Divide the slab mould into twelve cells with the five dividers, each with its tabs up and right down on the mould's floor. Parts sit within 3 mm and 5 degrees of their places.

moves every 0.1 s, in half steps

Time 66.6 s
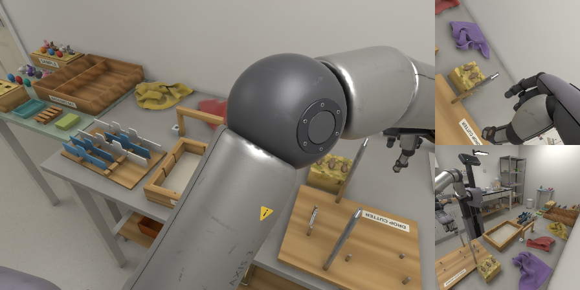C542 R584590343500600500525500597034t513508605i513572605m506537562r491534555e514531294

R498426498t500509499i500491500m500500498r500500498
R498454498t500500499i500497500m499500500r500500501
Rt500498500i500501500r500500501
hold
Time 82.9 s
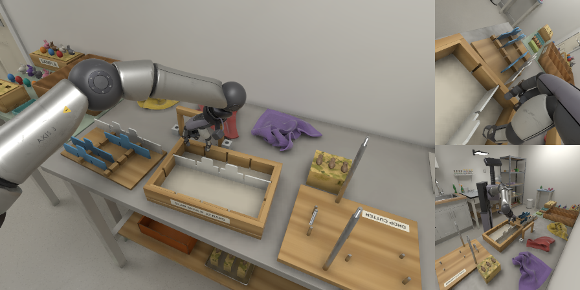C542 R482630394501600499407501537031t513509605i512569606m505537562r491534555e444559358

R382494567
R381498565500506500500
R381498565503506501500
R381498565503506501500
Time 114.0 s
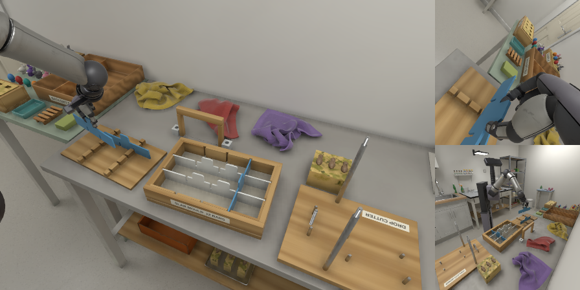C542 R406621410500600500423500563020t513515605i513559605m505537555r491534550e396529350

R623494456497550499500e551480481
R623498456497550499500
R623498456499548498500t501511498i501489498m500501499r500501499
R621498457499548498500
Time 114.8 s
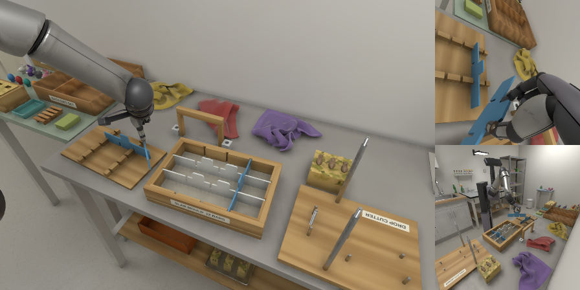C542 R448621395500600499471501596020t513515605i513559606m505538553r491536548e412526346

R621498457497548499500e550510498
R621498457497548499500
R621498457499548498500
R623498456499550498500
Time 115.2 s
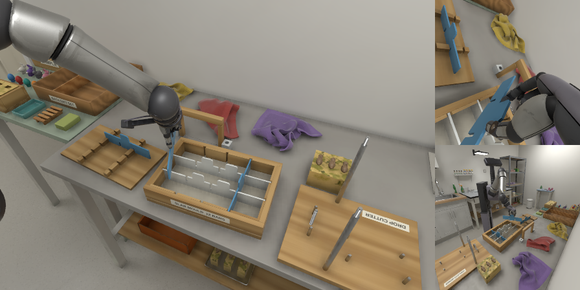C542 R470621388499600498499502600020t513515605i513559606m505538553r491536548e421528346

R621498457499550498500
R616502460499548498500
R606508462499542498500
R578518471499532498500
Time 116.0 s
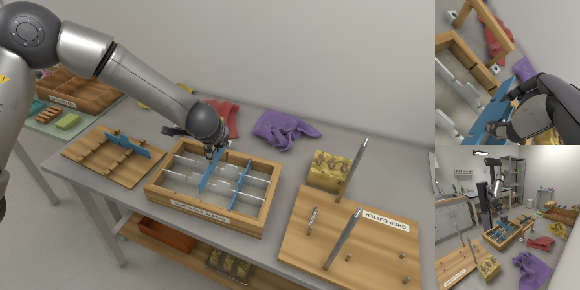C542 R497625379499600497537503593020t513515605i513559606m505538553r491536548e434535348

hold
hold
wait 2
R497498502
hold
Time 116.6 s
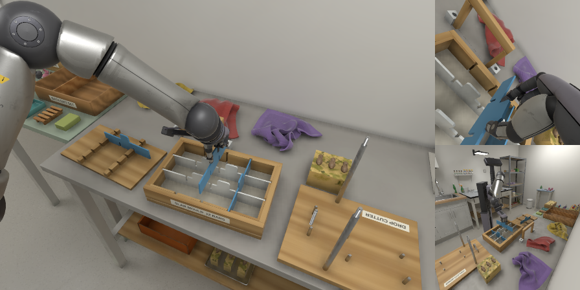C542 R497625379499600497536503593020t513515605i513559606m505538553r491536548e434535348

hold
hold
hold
R499510498
R500524500500502500500
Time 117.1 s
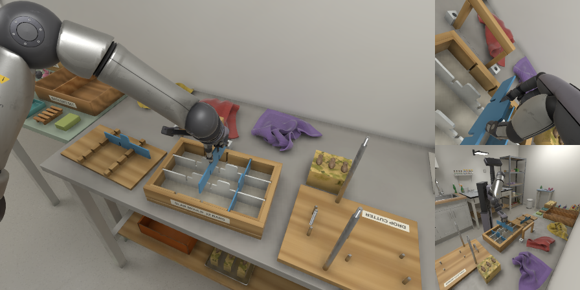C542 R497625379499600497536503593020t513515605i513559606m505538553r491536548e434535348

R502532499498502501500
R500530500
R500522500
R497518499497500499500
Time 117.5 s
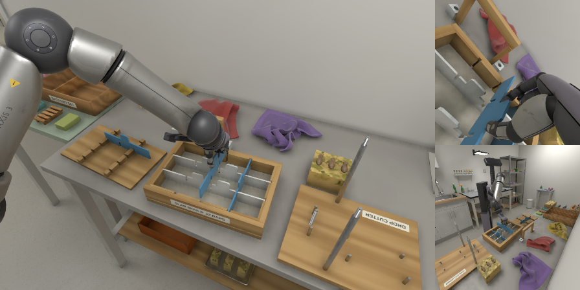C542 R497631379498600496537504593020t513515605i513559606m505538553r491536548e436538349

R498514501
R499512503
R500508504500500500500
R500506504502500499500
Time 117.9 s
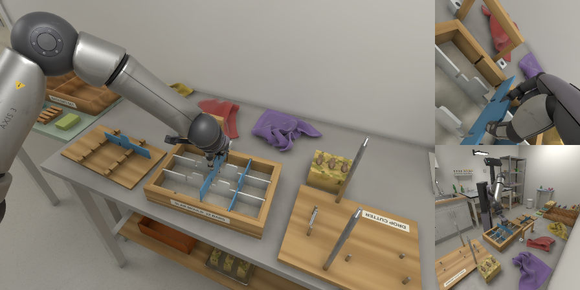C542 R498633380499600495537505593020t513515605i513559606m505538553r491536548e437539350

R498504501504500500500
R496504498508500498500
R495506496508500498500
R497506495507500496500
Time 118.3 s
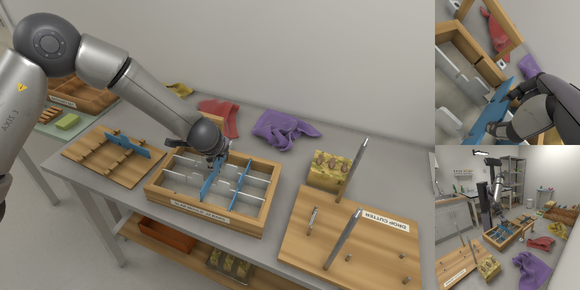C542 R497634380500600499537501593021t513515605i513559606m505538553r491536548e439539348

R497506495505500497500
R497504495
hold
hold
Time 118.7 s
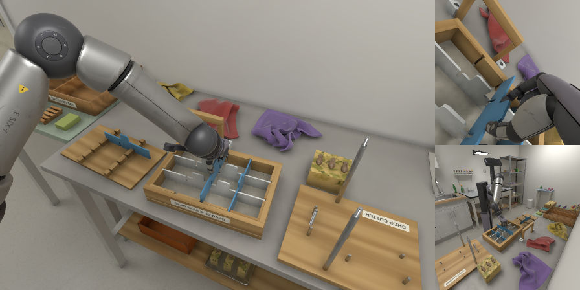C542 R497635379501600501537499593021t513515605i513559606m505538553r491536548e440539347

R497500499
hold
hold
R499508498
R499518498
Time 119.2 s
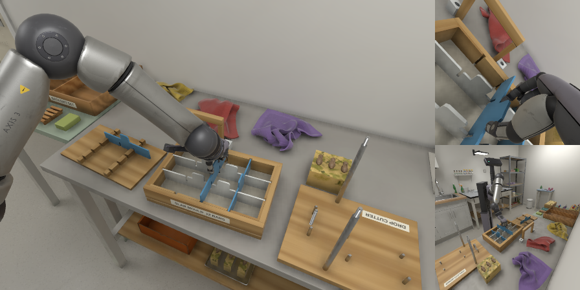C542 R497636379501600501537499593021t513515605i513559606m505538553r491536548e440539347

R499528498
R497530499
R497530499499500503500
R497526499t501509499i500492498
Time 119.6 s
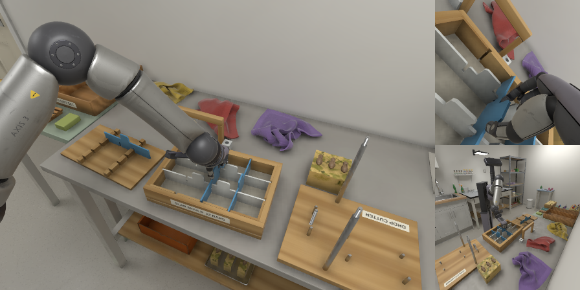C542 R497642379500600501537499593021t513515605i513559606m505538553r491536548e442542348

R497518499t500503500i500497500e516512495
R497510499t500499500i500501500
Rt500498500i501502500
Rt500497500i501503500
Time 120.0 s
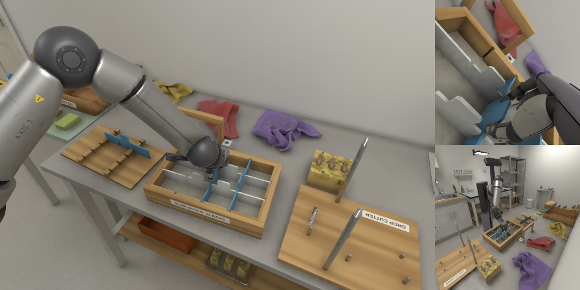C542 R497644379499600501537500593024t513513605i513561606m505538553r491536548e444543347

Rt500496500i500504500
R499500498t500494500i500509500m500499504r500499503
Rt500497500m500500505r500498505
Rt500499500m500500505r500498506
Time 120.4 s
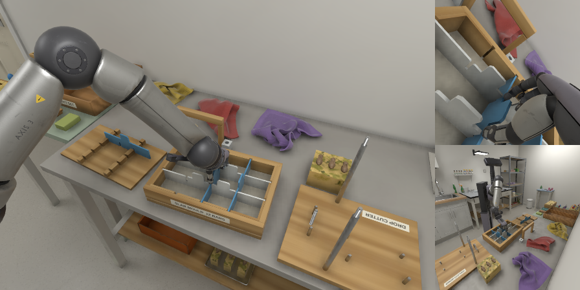C542 R497644379499600501537500593032t512508605i513569606m505537557r491534551e444543347

R497496499m500500505
R497482499m500499504r500500503
R496464500
R487436506499494498500m500500502
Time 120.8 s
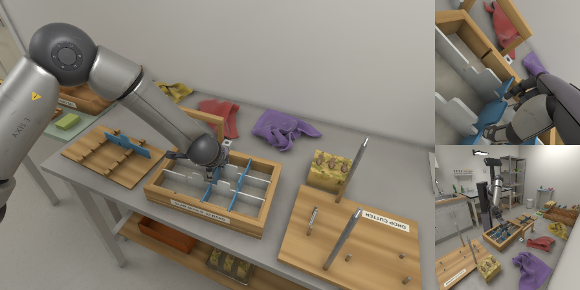C542 R497641379499600500537500593032t512509605i513570606m505536562r491534555e443542347

R475418513500488500500
R452430525500476500500
R430456535500464500500
R416482544500456500500
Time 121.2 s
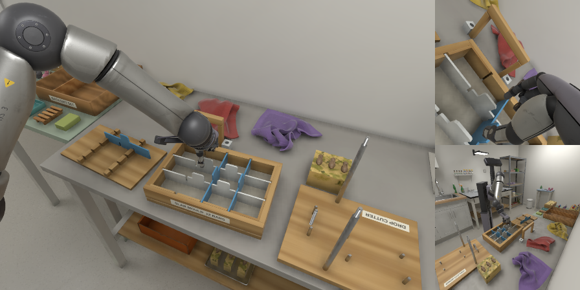C542 R489630383500600500523500597032t512509605i513570606m505537563r491534555e435536347

R412494548500452500500
R411498547500452500500e479492504
R411500547500452500500e480494505
R411498547500452500500e479496508
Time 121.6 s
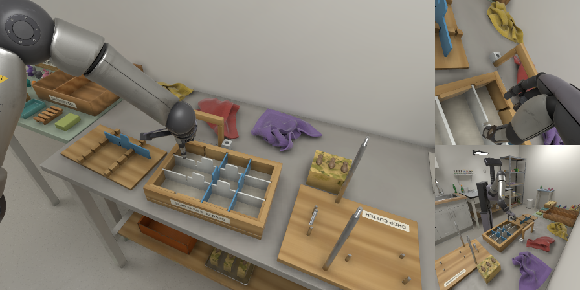C542 R474630391500600500494500600032t512509605i513570606m505537563r491534555e430534348

R411498547500452500500
R411500547500452500500
R411500547500452500500
R411500547500452500500
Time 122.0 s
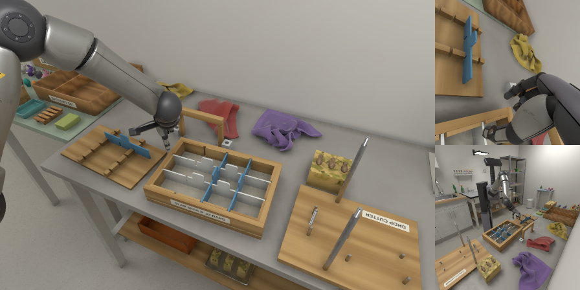C542 R459630400500600500466500594032t512509605i513570606m505537563r491534555e426534351

R411498547500452500500
R412500544500452500500
R413498546500452500500
R413500546500452500500e476514522
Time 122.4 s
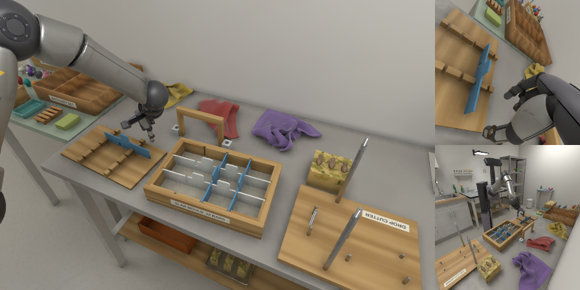C542 R444630408501600500441500581032t512509605i513570606m505537563r491534555e420535355

R411498547500452500500e476516522
R411498547500454500500
R412502544500454500500
R420518541500458500500
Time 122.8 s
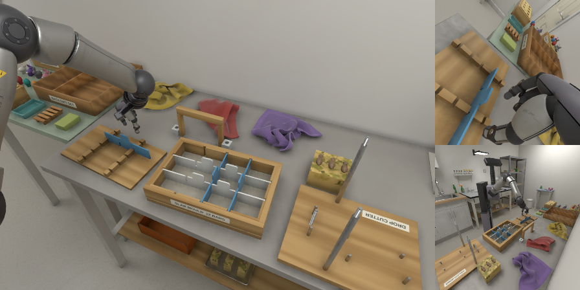C542 R429631416501600500421501561032t512509605i513570606m505537563r491534555e415538359

R430536535500462500500
R453548523501474502500
R475546513
R490530503
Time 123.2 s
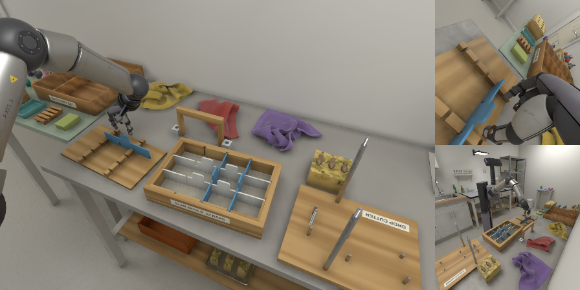C542 R422638420500600500413501549032t512509605i513570606m505537563r491534555e413546364

hold
hold
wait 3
R501498497
hold
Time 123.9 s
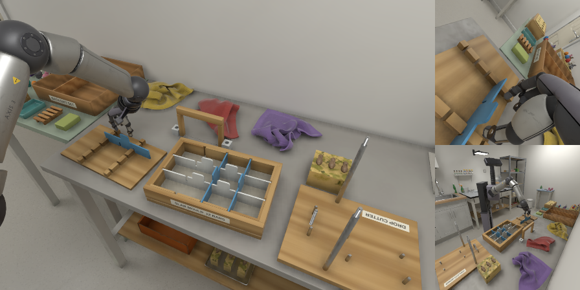C542 R422639420500600500413500549032t512509605i513570606m505537563r491534555e413547365

R500498496
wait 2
R499498498
hold
R498504497
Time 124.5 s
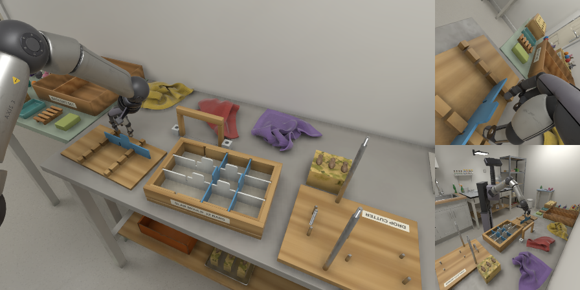C542 R422639420500600500413500549032t512509605i513570606m505537563r491534555e413546365

R497514495500498500500
R496522493
R495526496
R496524498t500504500i500496500
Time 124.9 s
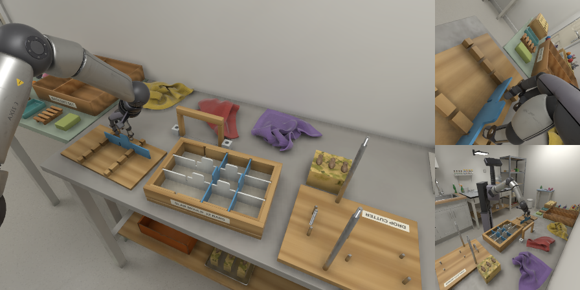C542 R421643419500600500412500548032t512509605i513570606m505537563r491534555e414548365

R496518498
R499510498t500504500
R499504498t500504500i500495500
Rt500504500i500495500
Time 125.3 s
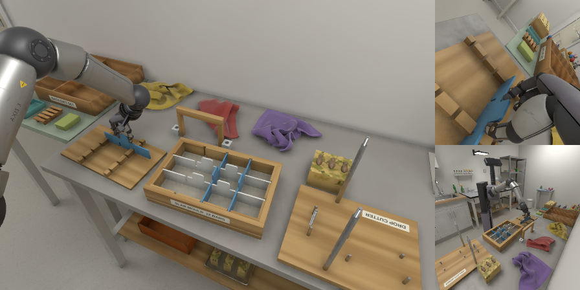C542 R421645419500600500412500548024t513514605i513564606m505537563r491534555e414550366

Rt500504500i500494500
Rt500504500i500493500
Rt500500499i500497499
R499490498t500506499i500493498m500500499
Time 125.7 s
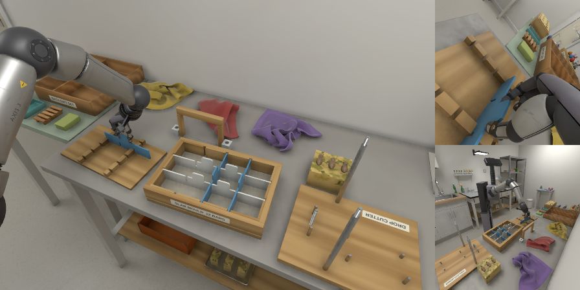C542 R421645419500600500412500548022t513514605i513560606m505537563r491534555e414550366

R499474498t501511498i501489497m500500497r500500498
R499446498t501513498i501489498
R498414497t501513498m500500497r500500498e488450472
R506394491500508500500m500500497r500500498e488436461
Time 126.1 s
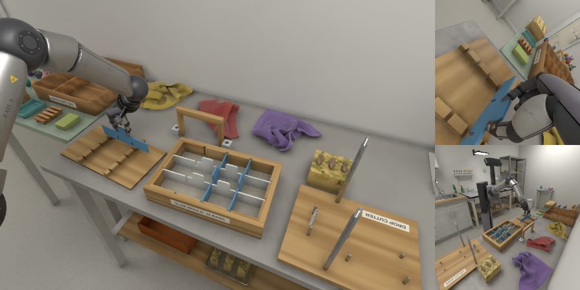C542 R421636419500600500412500548020t513516604i512560605m505537559r491534553e413546364

R525386483500520500500t500511498r500500498e489430451
R543406471500532500500m500500497r500500498e494438452
R557440463500540500500r500500498e503452458
R562472460498546501500t501510498m500500497r500500498e510466466
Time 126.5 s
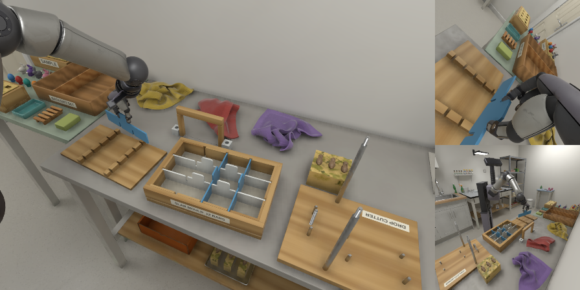C542 R429621415500600500423500564020t512516604i512560606m506537556r491534550e412535356

R567490460498548501500e514476473
R567498460497548499500m500500498r500501498e515480475
R567498460499548498500
R566498458499548498500
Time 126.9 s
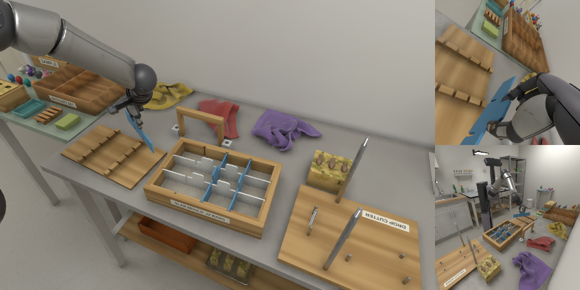C542 R440621408500600499444501583020t513516604i512560606m506537554r491535548e414531351

R567498457499548498500m500501499r500501499
R566498458498548501500
R567498460498550501500
R567498460499550498500
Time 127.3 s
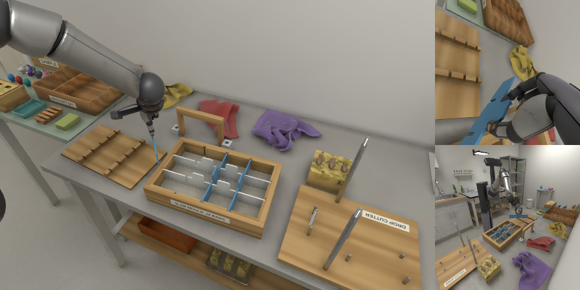C542 R452621401499600499471501596020t513516604i512560606m506538553r491536548e416529348

R567498460499550498500
R567498460499548498500
R566498458497548499500
R567496460497548499500
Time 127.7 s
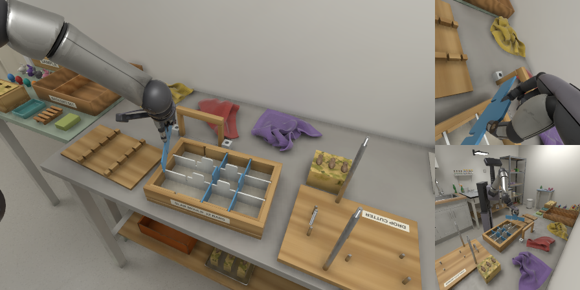C542 R464621394499600498499502600020t513516604i512560606m506538553r491536548e418528347

R567498460499548498500e513498494
R565500461499548498500
R562504460499546498500
R552512466499538498500
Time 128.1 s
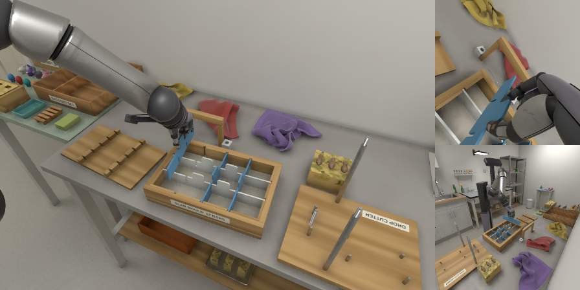C542 R475621387499600498527503596020t513516604i512560606m506538553r491536548e420528347

R537522476499528498500
R521524488
R509516495
R502506499500502500500
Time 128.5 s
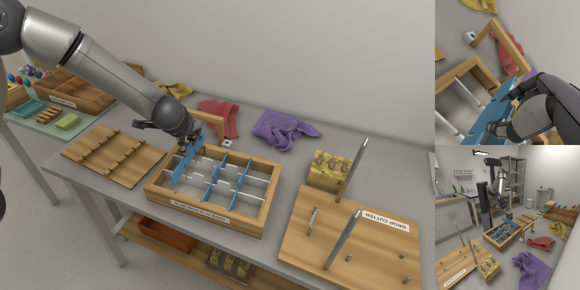C542 R480625385499600497536503593020t513516604i512560606m506538553r491536548e422530348

R497500499
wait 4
R497498499
hold
hold
R498512501
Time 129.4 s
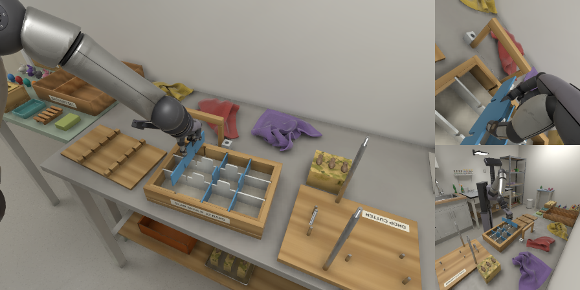C542 R479625385499600497536503593020t513516604i512560606m506538553r491536548e422530348

R500524504498500501500t500510498r500501499
R500532504
R500528504498500501500
R498522501498500501500
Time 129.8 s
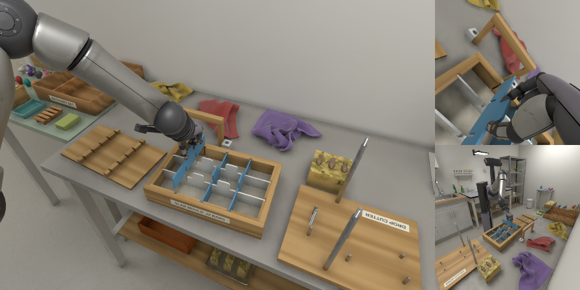C542 R480630386498600496536504593020t512516604i512560605m506538553r491537547e425532349

R497516499
R497514499498500501500
R500512500
R499508503
